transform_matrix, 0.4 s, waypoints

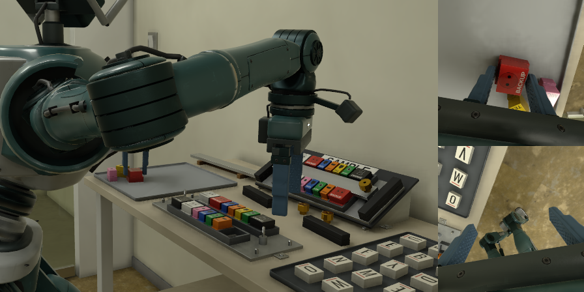R 370 -345 212, 0 0 -100, -52 -86 0, 110. L 231 541 35, -2 0 -100, -100 -9 2, 47. Base. Camera 79 -1062 435, 24 95 -19, 97 -24 3
right matrix: 0.856 -0.517 0.004 0.370 -0.517 -0.856 0.000 -0.345 0.003 -0.002 -1.000 0.212; gripper: 0.110
left matrix: 0.091 -0.996 -0.020 0.231 -0.996 -0.091 0.005 0.541 -0.007 0.019 -1.000 0.035; gripper: 0.047
base: 0.000 0.000 0.000

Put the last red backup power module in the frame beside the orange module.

left matrix: 0.091 -0.996 -0.019 0.231 -0.996 -0.091 0.005 0.541 -0.007 0.018 -1.000 0.035; gripper: 0.026
